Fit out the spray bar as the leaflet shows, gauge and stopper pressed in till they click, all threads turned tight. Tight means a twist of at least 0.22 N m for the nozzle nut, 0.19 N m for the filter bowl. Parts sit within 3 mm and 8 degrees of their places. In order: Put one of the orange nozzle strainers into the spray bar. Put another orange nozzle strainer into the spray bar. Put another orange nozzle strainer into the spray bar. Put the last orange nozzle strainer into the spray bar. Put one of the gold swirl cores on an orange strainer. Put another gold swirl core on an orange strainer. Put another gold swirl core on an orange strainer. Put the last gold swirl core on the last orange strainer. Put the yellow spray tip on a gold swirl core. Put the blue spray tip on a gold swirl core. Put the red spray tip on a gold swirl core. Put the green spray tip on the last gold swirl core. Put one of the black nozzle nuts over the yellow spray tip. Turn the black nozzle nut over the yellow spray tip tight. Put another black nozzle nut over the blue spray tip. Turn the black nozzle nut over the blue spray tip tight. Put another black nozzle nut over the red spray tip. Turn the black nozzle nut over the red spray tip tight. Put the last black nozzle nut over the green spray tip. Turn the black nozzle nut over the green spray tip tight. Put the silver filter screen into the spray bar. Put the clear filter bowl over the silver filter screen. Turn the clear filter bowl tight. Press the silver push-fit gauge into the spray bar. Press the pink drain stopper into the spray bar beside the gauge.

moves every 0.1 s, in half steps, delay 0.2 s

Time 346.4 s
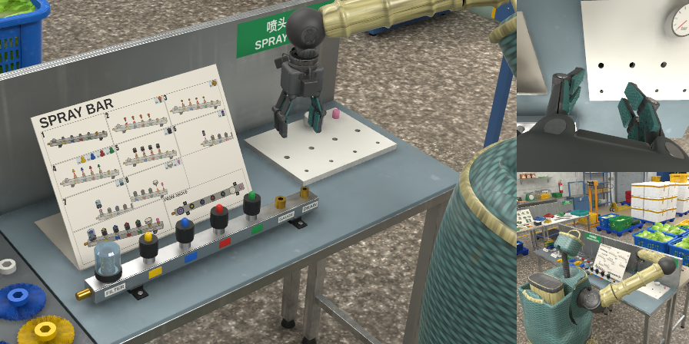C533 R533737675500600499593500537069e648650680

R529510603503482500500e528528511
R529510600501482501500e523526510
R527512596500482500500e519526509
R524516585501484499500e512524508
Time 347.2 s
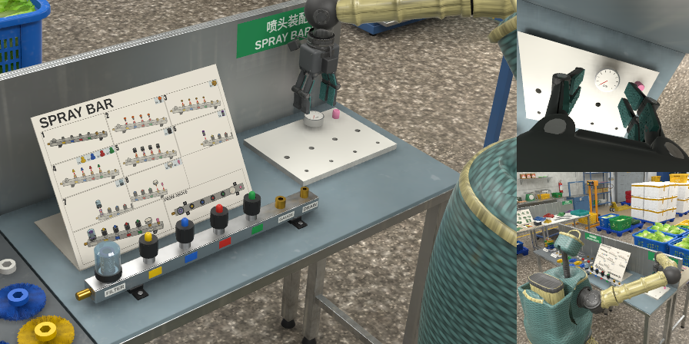C533 R544743714500600499579501561069e659662685

R499502499
hold
hold
hold
hold
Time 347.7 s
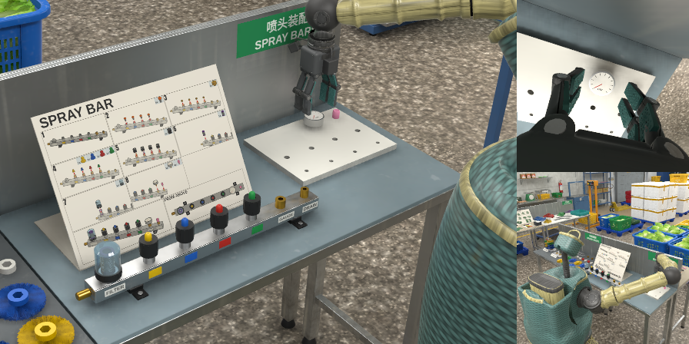C533 R544744715500600500578500562069e658663685

R500500497
R498502496
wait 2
R500498500
R500500500
R500506500
R499516499
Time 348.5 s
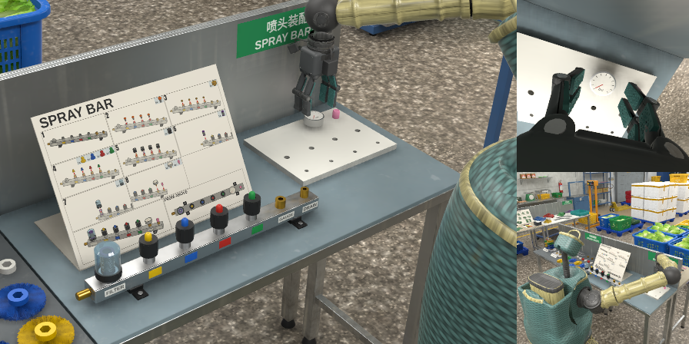C533 R544745715500600500578500562069e658663685

R499528499
R500536500
R500532500e500518506
R500524497
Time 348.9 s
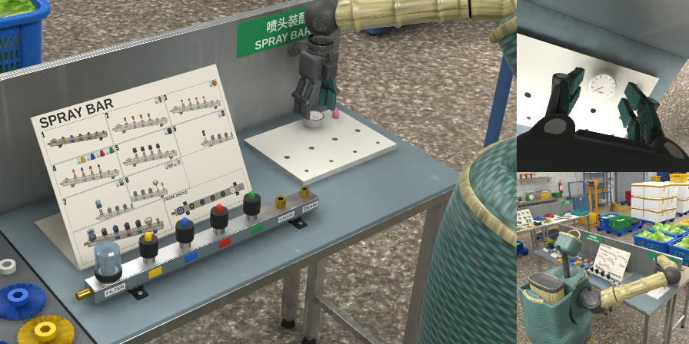C533 R544748715500600500578500562069e658664686

R500514497
hold
R499500499
R500500500500500500467
